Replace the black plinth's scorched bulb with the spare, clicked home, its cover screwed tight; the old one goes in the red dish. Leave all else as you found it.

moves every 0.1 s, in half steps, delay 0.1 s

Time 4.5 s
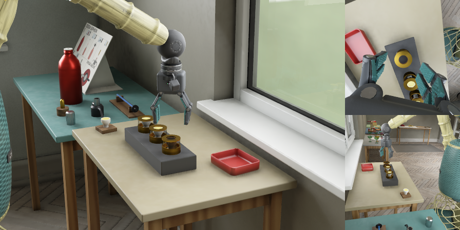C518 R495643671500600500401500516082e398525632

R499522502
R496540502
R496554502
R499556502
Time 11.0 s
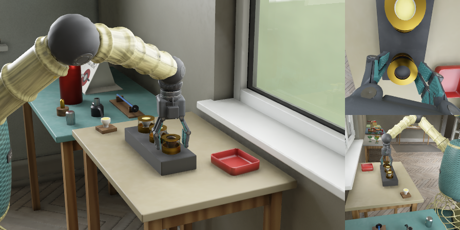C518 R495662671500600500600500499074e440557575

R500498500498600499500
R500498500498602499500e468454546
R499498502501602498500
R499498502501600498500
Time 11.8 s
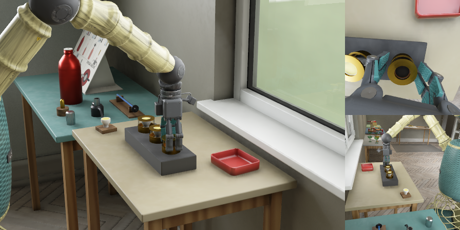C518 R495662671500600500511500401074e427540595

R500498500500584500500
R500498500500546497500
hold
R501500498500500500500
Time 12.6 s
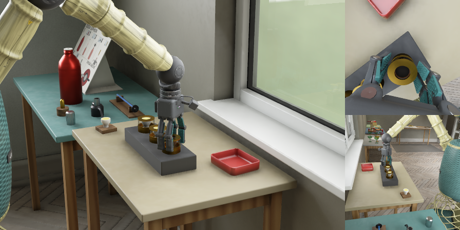C518 R495662671501600500454500411057e420535607

R500500500500500500490
R500500500500500500490
R500500500500484500490
R500500500499444502500
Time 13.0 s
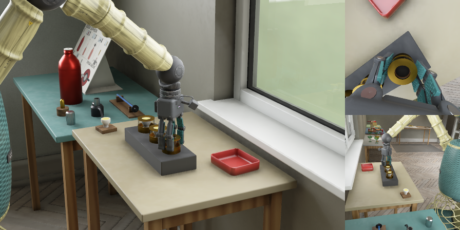C518 R495662671501600500455500410057e421535605

R500500500499412502500
R500500500499400502500e544538428
R500500500499398502500
R500500500499398502500
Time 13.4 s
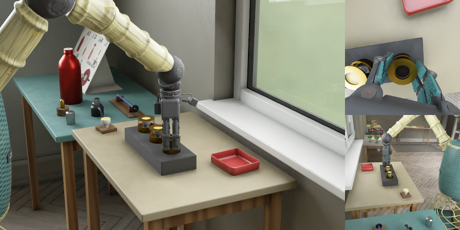C518 R495662671501600500508500400057e426540595

R500500500499398502500e540546440
R500500500499398502500
R500500500500398500500
R500500500500398500500e535550451
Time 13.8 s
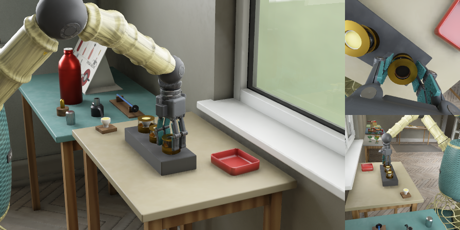C518 R495662671500600500576500435057e435549582

R501500498499398502500
R501500498499398502500
R501500498499400502500e528550463
R500500500499398502500
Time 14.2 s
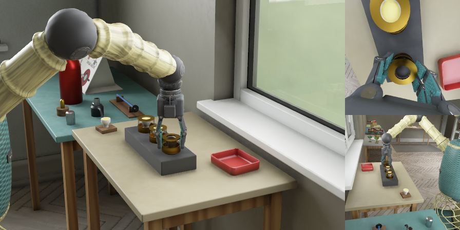C518 R495662671501600500600499506056e441559573

R501500498500398503500
R500500500500398503500e525546471
R500500500499398502500
R500500500499398502500e523544480
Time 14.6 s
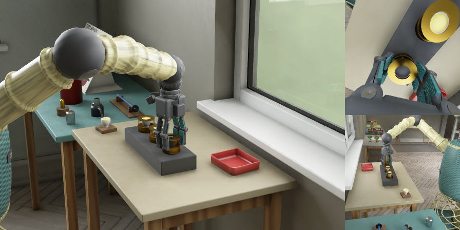C518 R495661671501600500560499580056e447571565

R500500500499400502500
R500500500499398502500e518540486
R500500500497414500500
R500500500497454500500
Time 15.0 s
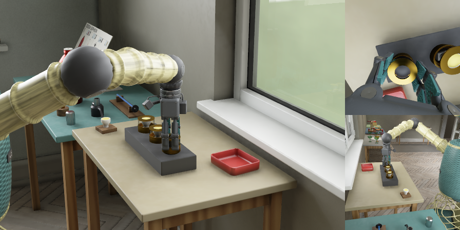C518 R495661671500600501497499600056e450578562

R500500500497486500500
hold
hold
R500500500498500499517
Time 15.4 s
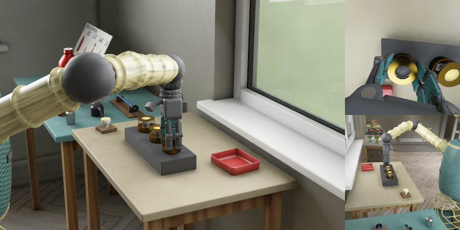C518 R495661671500600501476499597056e451580561

hold
hold
hold
R500500500500516500500e500500500
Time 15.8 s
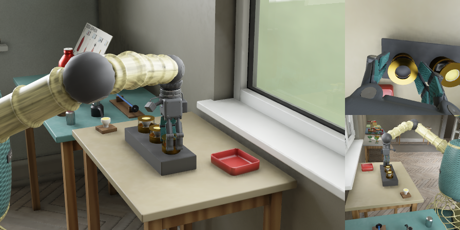C518 R495661671501600500476500597074e451580561

R500500500500556500500
R500500500500588500500e486468512
R499496502500600500500
R499498502500602500500e483462519
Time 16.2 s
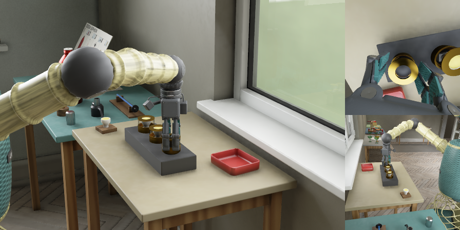C518 R495661671500600500513500599074e450576563

R500500500501602498500
R500500500501602498500e480460520
R499498502500602500500
R499500502500602500500e478458529
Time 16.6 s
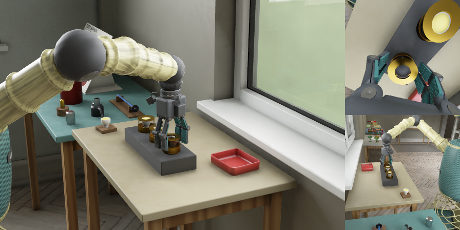C518 R495661671500600500584499554074e444565569

R500500500500602500500
R500498500500602500500
R500498500501600498500e472454537
R499498502501600498500
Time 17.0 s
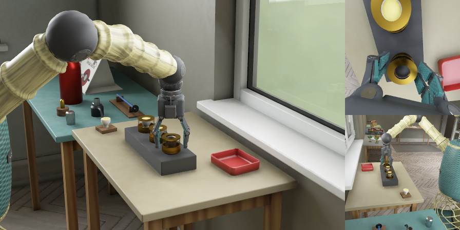C518 R495662671500600500599500489074e440558574

R500500500500602500500e469456544
R500500500500602500500
R499500502500600500500e467458553
R499498502500602500500
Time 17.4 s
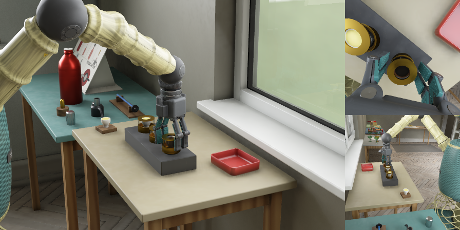C518 R495662671500600500564500423074e433548584

R500498500500602500500e464460561
R500498500498602499500
R500500500500600500500e462466567
R499498502501584498500
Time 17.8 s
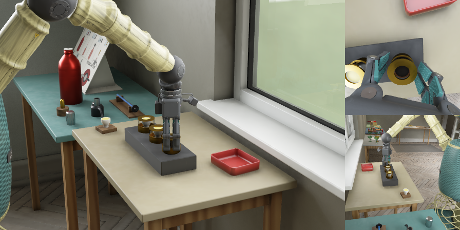C518 R495662671500600500482500402074e423537601

R500498500501546498500
R500500500500514500500
hold
R500500500500498500460
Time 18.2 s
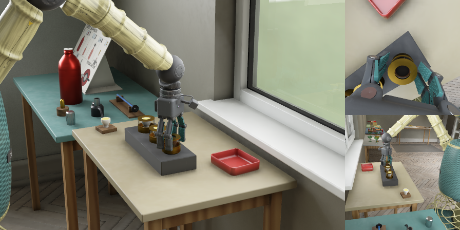C518 R495662671500600500454501411074e420535605

R499498502500498500460
R500498500500500500460
R500500500500500500490
R500500500498484499490e509508484
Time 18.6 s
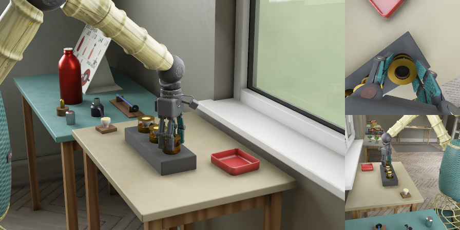C518 R495661671500600500454500411056e420535605

R500500500498444499490
R500500500499412502500
R500500500499400502500
R500500500499396502500e544542433
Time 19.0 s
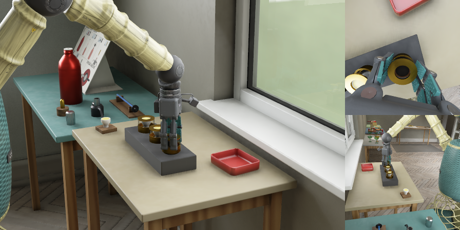C518 R495661671501600500499500400056e426540594

R500500500499398502500
R500500500499398502500e540548440
R500500500499398502500
R500500500500398500500
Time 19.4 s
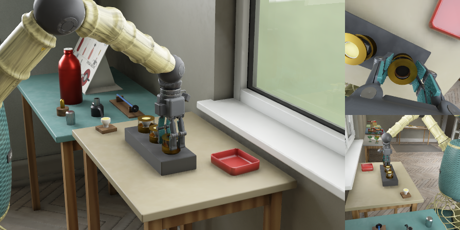C518 R495661671500600500562500422056e433548584

R501500498500400500500e532548454
R501500498500398500500
R501500498500398500500e532550461
R501500498499398502500
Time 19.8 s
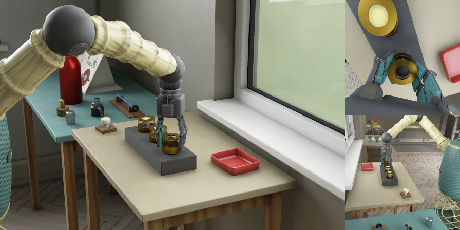C518 R495661671500600500599500487056e440558574

R501500498499398502500e526548469
R501500498499400502500
R501500498499398502500e524546475
R503500500499398502500
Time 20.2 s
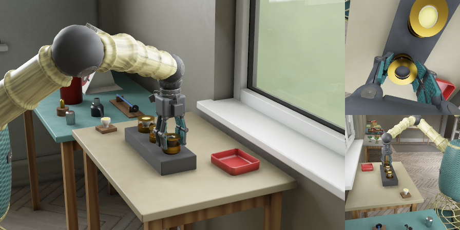C518 R495661671500600500580500559056e445567567

R503500500499398502500e522542481
R503500500499398502500
R503500500499400502500e518540486
R503498500498416499500
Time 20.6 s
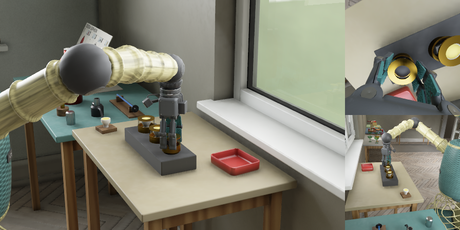C518 R495661671500600500516500599056e450577563

R503494500498454499500
R502490501
hold
R500496500500500500500
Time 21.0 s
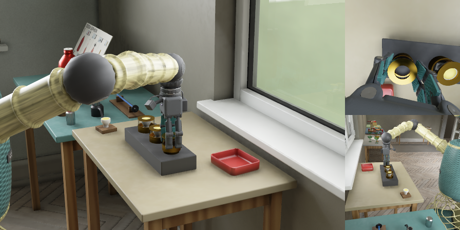C518 R495660671500600500476500597056e451580561

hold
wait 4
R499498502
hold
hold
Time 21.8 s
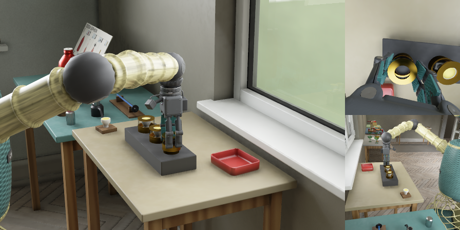C518 R495659671500600500476500597056e451580561

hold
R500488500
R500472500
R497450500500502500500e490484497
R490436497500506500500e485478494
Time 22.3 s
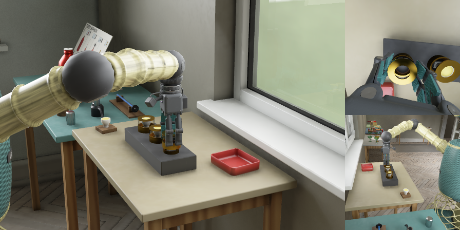C518 R495657671500600500476500597056e450579561

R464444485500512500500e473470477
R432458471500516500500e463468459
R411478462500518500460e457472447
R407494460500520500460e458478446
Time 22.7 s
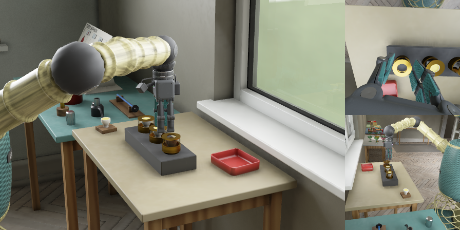C518 R487645668501600500484500599046e445573556

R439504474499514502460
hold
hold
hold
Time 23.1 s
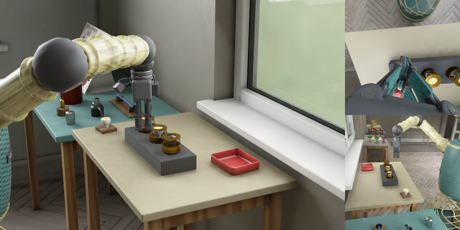C518 R474645662501600500494500600000e439570549

hold
R512500507500504500528
R529502515500508500540
R552506524500510500540
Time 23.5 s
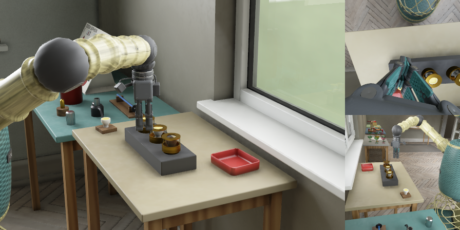C518 R475645663500600500495500600001e439570550

R570508530500512500540e527510543
R573516533500512500538e532516547
R564528528500510500500e530518540
R541540519501508498500e522518527
